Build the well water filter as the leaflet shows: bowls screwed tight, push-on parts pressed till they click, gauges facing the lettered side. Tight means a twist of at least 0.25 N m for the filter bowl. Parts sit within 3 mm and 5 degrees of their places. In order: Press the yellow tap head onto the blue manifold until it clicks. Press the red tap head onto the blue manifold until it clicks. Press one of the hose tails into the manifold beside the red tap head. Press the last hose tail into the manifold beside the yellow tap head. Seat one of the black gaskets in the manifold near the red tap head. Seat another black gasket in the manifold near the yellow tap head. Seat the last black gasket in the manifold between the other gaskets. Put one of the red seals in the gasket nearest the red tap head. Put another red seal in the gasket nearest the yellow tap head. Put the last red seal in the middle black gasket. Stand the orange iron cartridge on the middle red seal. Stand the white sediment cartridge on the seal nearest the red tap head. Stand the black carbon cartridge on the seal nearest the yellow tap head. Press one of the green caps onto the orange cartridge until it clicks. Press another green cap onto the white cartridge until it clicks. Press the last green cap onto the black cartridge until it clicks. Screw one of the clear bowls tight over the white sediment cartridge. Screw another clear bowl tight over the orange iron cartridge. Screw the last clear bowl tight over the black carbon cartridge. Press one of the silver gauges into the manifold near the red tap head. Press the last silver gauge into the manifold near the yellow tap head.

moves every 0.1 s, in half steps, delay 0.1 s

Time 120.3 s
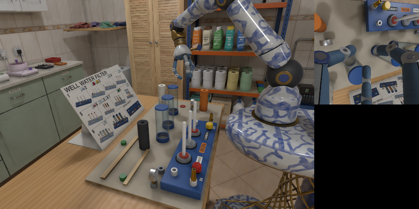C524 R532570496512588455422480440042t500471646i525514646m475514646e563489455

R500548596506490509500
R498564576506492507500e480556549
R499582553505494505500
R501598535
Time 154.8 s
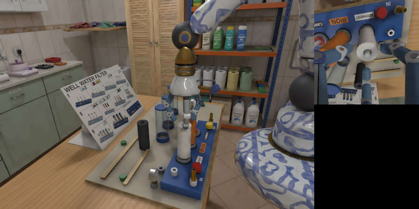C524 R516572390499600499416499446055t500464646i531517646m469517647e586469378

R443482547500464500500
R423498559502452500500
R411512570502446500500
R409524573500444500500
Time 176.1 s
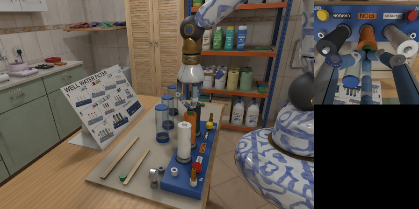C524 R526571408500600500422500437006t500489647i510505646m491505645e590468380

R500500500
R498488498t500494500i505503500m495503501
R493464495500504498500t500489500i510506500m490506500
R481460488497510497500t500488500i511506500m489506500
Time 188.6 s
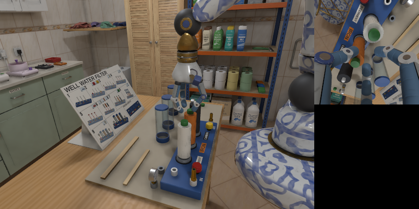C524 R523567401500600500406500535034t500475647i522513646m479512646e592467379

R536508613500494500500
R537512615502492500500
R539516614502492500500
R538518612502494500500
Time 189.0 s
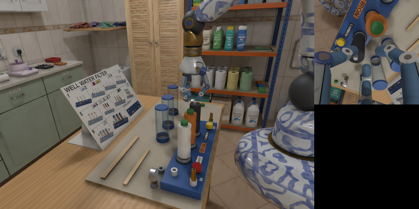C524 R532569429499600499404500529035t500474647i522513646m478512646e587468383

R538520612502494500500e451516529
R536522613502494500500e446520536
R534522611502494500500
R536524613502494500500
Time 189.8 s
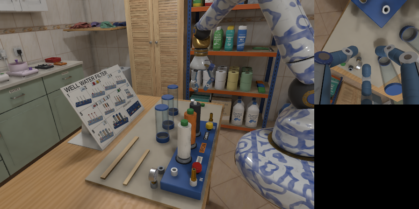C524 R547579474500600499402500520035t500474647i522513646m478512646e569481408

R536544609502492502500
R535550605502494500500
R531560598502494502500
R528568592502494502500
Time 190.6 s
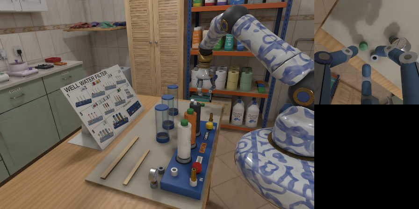C524 R561605513500600499401500510035t500474647i522513646m478512646e568510441

R499534504
R498512500
hold
hold
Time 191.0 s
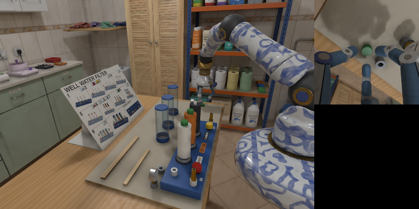C524 R561612514500600500401500510035t500474647i522513646m478512646e568513442

hold
hold
R497512505
R495524507
R497530505
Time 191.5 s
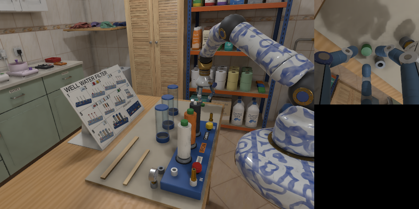C524 R560613515500600500401500510035t500474647i522513646m478512646e568515443

R500530502
R500518500
hold
hold
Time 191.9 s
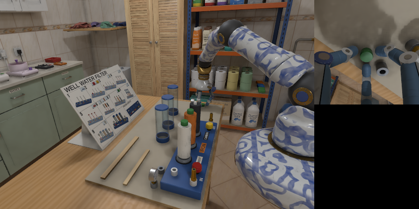C524 R560619515500600500401500510035t500474647i522513646m478512646e568517444

Rt500503500i498499500m502499500
Rt500506500i496498500m504498500
hold
Rt500506500i496498500m504498500
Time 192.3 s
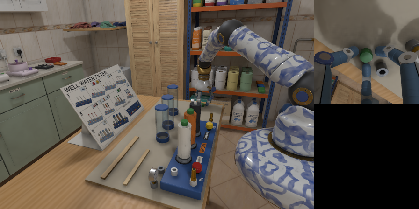C524 R560618515500600500401500510030t500478647i520512646m480511646e568517444

Rt500506500i496498500m504498500
Rt500506500i496498500m504498500
Rt500501500i501500500m504498500
Ri501500500m504498500
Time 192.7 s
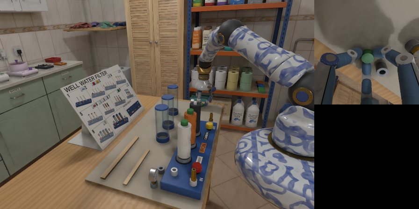C524 R560618515500600500401500510022t500483648i517511647m484509647e568517444

Rt500507497i493495497m506496497
Rt500513494i485491492m512493493
Rt500513494i484491492
hold
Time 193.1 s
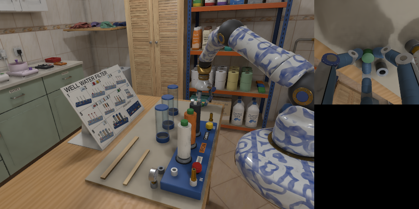C524 R560618515500600500401500510019t500485647i517511646m486508646e568517444

Ri486490493
hold
Rm512494494
R500494500
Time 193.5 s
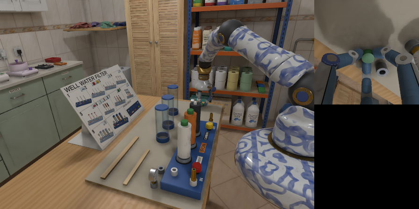C524 R560618515500600500401500510018t500485646i517511647m486508646e568517444

R500468498
R498438492
R493412475500498500500
R486400456i485490492m512493493
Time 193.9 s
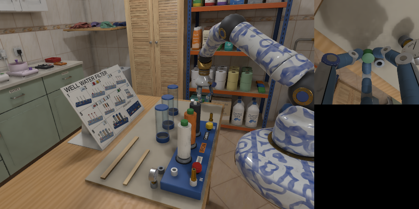C524 R559606513500600500400500510018t500485646i517511647m486508646e568509440

R480404437500496498500t500513494i483489490m514492492e492422432
R475412421t500515493i481488489m516491491e492424422
R470422408498498498500t500515492i480487488m517491490e499426416
R471432402498498498500e506430415
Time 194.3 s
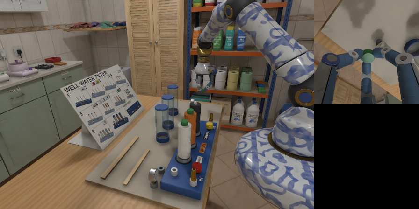C524 R554587496500600501400500508018t500485646i517511646m486508646e568491423

R470442396498496498500e513436416
R467450393e519444414
R466456391498496500500
R466458389
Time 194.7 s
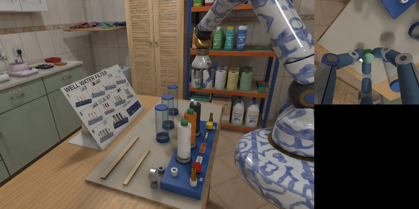C524 R547576473499600501400499505018t500485646i517511646m486508646e572478404

R466462387498498498500
R465466385498496498500
R464470387
R466474387498498498500
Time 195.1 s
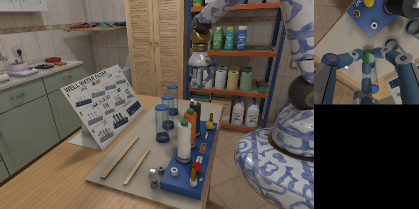C524 R540568448500600501400499503018t500485646i517511646m486508646e583470389

R468486396498498498500
R473498410
R481512439
R491522467498498500500t501514493m517492490
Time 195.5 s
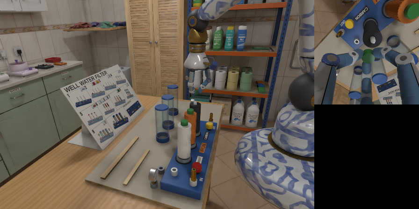C524 R534569429500600501400500502018t500486646i517511646m486508646e589468383

R495518487t501512494i483488490m515494492
Rt501510496i486490493m512496494
Rt501510496
Rt501510496i485490492
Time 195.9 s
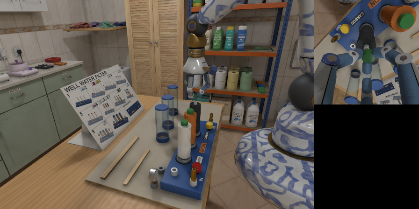C524 R533570428500600500400500502018t500485647i517510647m487509646e588468383

R502502500498500500500t501510495
R504510501494500499500
R506518501492500500500
R504520501
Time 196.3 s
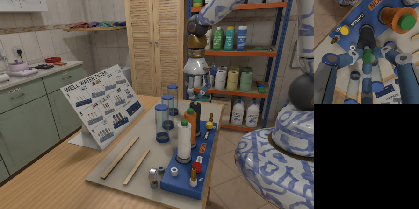C524 R534572428500600497400500502018t500485647i518510647m487509646e587469384

R502518500
R502510500t501510495i484490491m510494494
hold
R500500500
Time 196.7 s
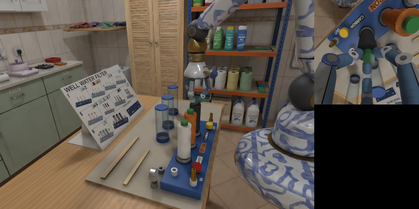C524 R534575428500600496400500502018t500485646i517510647m486509645e586469384

hold
Rt501508497i488492494m508496497
Rt500503499i496497498m503499499
Rt500499500i501500500m499500500
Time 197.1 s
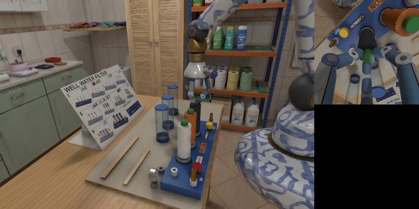C524 R534575428500600496400500502020t500484647i518511647m486509646e585469384

Ri501501500m499501500
Rt500498500i501501500m499501500
Rt500498500i502501500m498501500
Rt500493500i505502500m495503500
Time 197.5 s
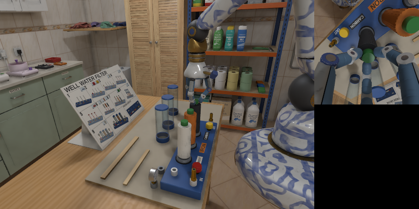C524 R534575428500600496400500502024t500482647i519512647m484510646e585469384

hold
Ri502501500
Ri499499500
R500498500t500501500i497498500m500499501
R498488498504500499500t500504498i496497498m503498499
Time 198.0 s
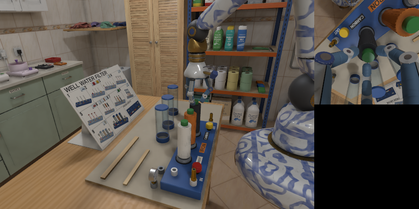C524 R534575428500600496400500502033t500476647i522513647m480512646e586469384

R495480497506500501500t500511496i489493495m511493495
R497484497504500501500t500501500i499499500m501500500
Rt500497501
hold
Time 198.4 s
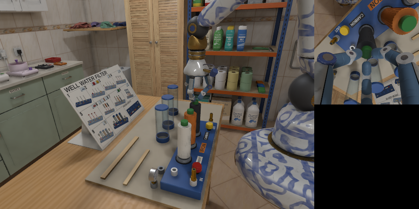C524 R534572427500600500400500502020t500482645i516509645m485509645e588469383

Rt500501501i499500501m500500501
Rt500505500i496498500m503498500
Rt500505500
Rt500505500i496498500m504497500
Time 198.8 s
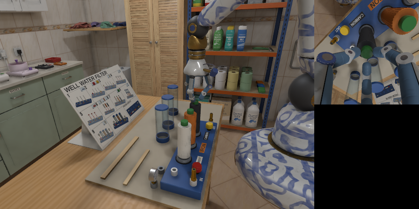C524 R534572427500600499400500502021t500482646i516509646m484510646e588469383

Rt500504500i496498500m503498500
Rt500504500i496498500m504498500
Rt500502499i497498499m503499499
Rt500510495i487493493m513493493
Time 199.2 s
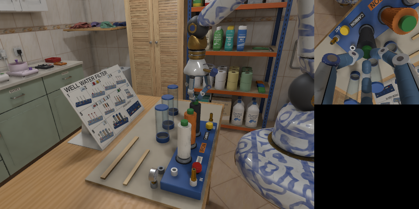C524 R534572427500600499400500502012t500487646i512507646m488507646e588469383

Rt500501499i498499499m502499499
R500504500t500509496i488493493m511493494
R500512500t500509496i488493493m511493493
R500516500t500516490i480488484m520488485
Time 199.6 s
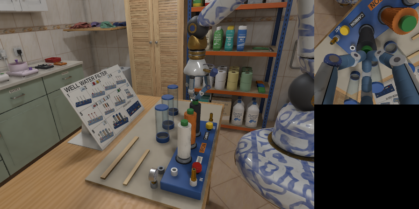C524 R534573427500600499400500502000t500492644i506503643m493504643e587469384

R500518500t500497502i502502502m498502502
Rt500502500i495497498m505498498
R498514498t500507497i488493493m512494493
R498502498t500513493i481489487m518490487
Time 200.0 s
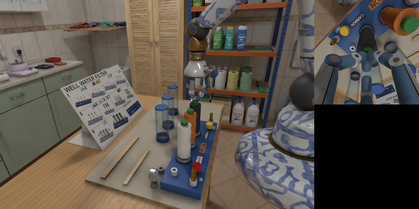C524 R534573427500600500400500502000t500493643i506503643m494503643e587469384

R498490500t500512493i482490487
R498488500t500511494i484491489m516491489
Rt500495503i506504503m495504504
hold
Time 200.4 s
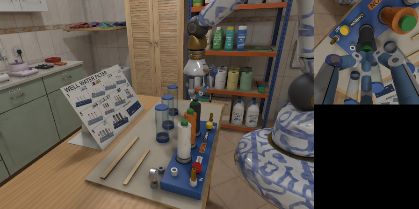C524 R534572427500600499400500502000t500492644i506503644m494503644e588469383

hold
R496480499500494500500t500495501i505503501m495503501
R488464501500486500500t500491501i508505501m492505501
R470468504500476500500t500486500i512507500m488507500
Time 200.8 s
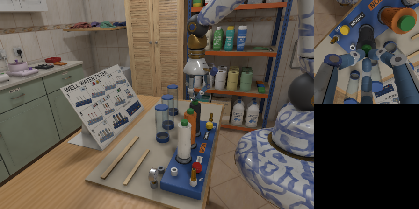C524 R533568427500600499400500497014t500485647i513507646m488507646e589468383

R452486506500466500500t500483500i515509500m485509500
R428508509500452500500t500482500i517509500m483509500
R412526511500440500500t500482500i516509501m483509500
R406536512500436500500t500488500
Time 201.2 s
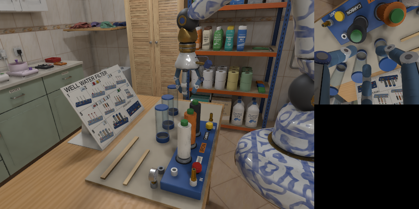C524 R518568429501600500407501462055t500464647i530517646m470517647e577472386

R410540509500438502500
R426534508501452504500i503502500
R444526506501470504500
R470514504500486502500
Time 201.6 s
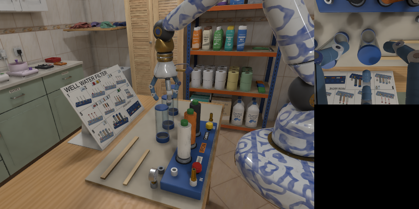C524 R503575431501600500425500433069t500458647i536521647m463521647e563479391

hold
hold
hold
R500514500500498502500e492502493
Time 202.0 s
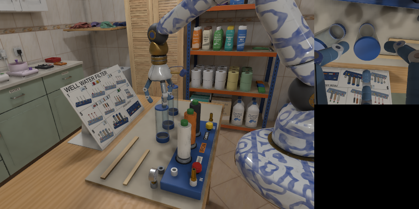C524 R500576431500600500428500431069t500458647i537521647m463521647e562480391

R500530498e489506494
R500534498e488508501
R502530500e491506504
R502518500
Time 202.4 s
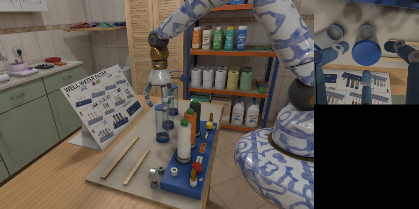C524 R500582431500600500429500430069t500458647i537521647m463521647e559481391

hold
hold
Rt500503500i497498500m503499500
Rt500505500i495497500m505498500
Rt500505500
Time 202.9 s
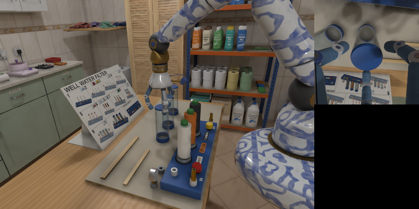C524 R500583431499600500429500430067t500459647i536521647m464521647e559481391

Rt500505500i495497500m504497500
Rt500505500i495497500m504497500
Rt500505500i495497500m504497500
Rt500505500i499500500m505497500
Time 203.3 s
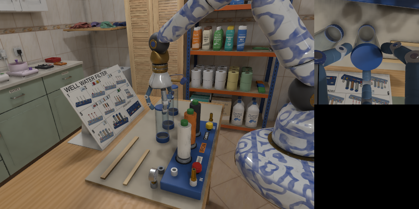C524 R500583431499600500429500430055t500465647i531518647m469518647e559481391

Rt500501499i498499499m501499499
Rt500507497i490494496m509495497
Rt500513496i481489493m516491494
Rt500518494i477486490m522488491
Ri478487491
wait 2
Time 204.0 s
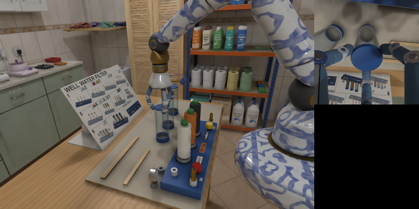C524 R500583431499600500429500430051t500467646i529517646m471516646e559481391

R500466500500498500500
R501428496500496500500
R505400485500490500500
R511386473500482500500
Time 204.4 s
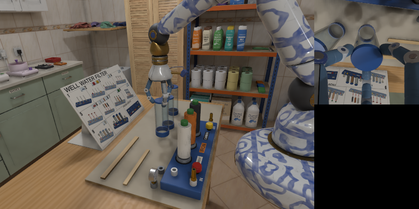C524 R501570429499600500431500427051t500467646i529517646m471516646e565477389

R516382460500480500500
R521386446500480498500
R525394433500478498500
R529404426500478498500
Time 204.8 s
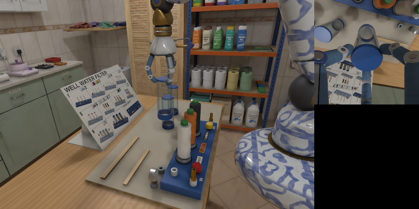C524 R506546418499600501443500418051t500467646i529517646m471516646e578471383

R535410415500480498500
R536420410498480498500
R536436410498480498500
R533454417498484498500
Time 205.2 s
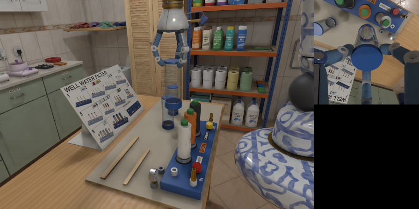C524 R513529400499600501457500410051t500467646i529517646m471516646e592467378

R527482433500488498500
R518510451500490498500
R512534471498492498500
R507544484
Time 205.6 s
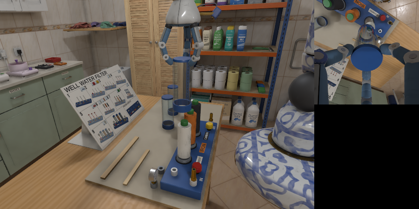C524 R518530389500600501464500407051t500467646i529517646m471516646e598467377

R503528493
hold
R500500500
hold
R500502502
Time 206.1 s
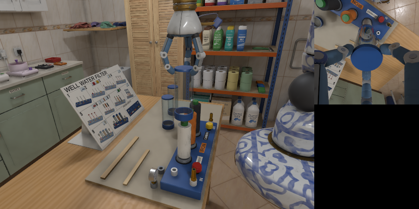C524 R518534388500600500464500407051t500467646i529517646m471516646e598467377

R502514500
R504528499498500500500
R504538499
R502544500
